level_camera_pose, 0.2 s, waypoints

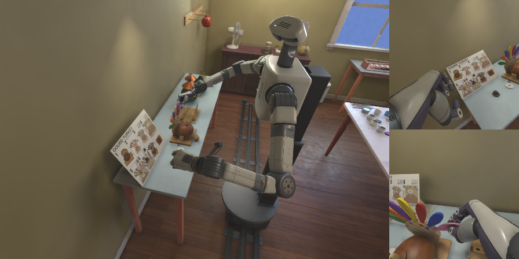R -74 842 1311, -24 74 -63, -95 -5 30, 0, tips 15 39 124, 24 54 126, 6 54 125, -10 42 56, -22 42 51. L -30 682 618, -15 88 44, 86 34 -38, 13, tips 17 -27 106, 18 -66 108, 7 -44 74, -10 -41 66, -21 -39 60. Base. Camera 1708, 2 63 78, 100 -4 0
R481711578476574437405495530000t500500500i500500500m500500500r500500500l500500500 L493670404485588544586534462013t500500500i500500500m500500500r500500500l500500500 B500500500

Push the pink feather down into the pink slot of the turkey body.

R481712576476574437405495530000t502515495i498491497m500494497l501500501 L492670404485588544586534462013l499500499
